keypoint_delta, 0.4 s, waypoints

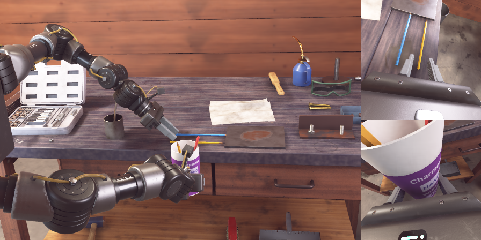R -24 744 1223, 11 50 86, 99 0 -13, 76. L -66 753 1554, 70 70 -11, -16 0 -99, 36. Camera 1609, -2 41 91, 100 6 0

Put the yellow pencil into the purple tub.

R500500500506500499494500501 L508521499502501513497501486
